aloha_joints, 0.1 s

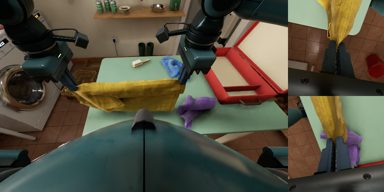R joints 103 41 -85 122 106 -96 -11, 349 -124 243, 1 1 -100, 100 6 1, 4. L joints 99 62 -79 131 106 -102 -16, 324 223 239, 0 1 -100, -100 -6 0, 4. Torso joints 378. Base. Head 0 54. Camera 102 0 496, 58 0 -81, 0 -100 0
[1.721, 1.077, -1.371, 2.283, 1.846, -1.781, -0.273, 0.03, 1.806, 0.718, -1.481, 2.133, 1.848, -1.673, -0.190, 0.04, 0.378, 0.000, 0.000, 0.000, 0.001, 0.949]

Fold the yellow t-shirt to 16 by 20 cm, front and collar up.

[1.779, 1.077, -1.319, 2.306, 1.949, -1.831, -0.224, 0.03, 1.858, 0.722, -1.429, 2.158, 1.935, -1.714, -0.149, 0.04, 0.378, 0.000, 0.000, 0.000, 0.004, 0.949]
